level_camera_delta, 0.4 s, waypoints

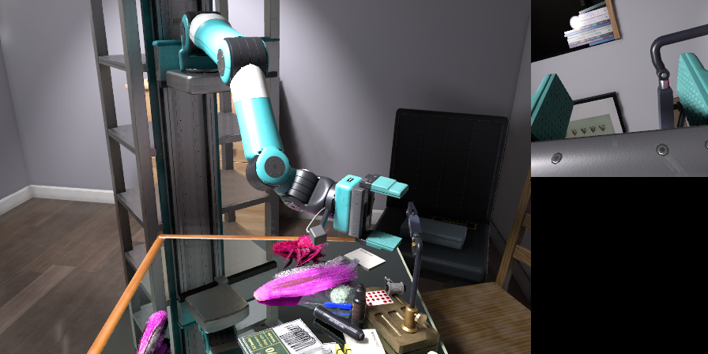R 218 324 680, 81 4 -59, 1 100 8, 94. Camera 547, 0 34 94, 100 1 0

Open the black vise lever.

R521500483490510503500
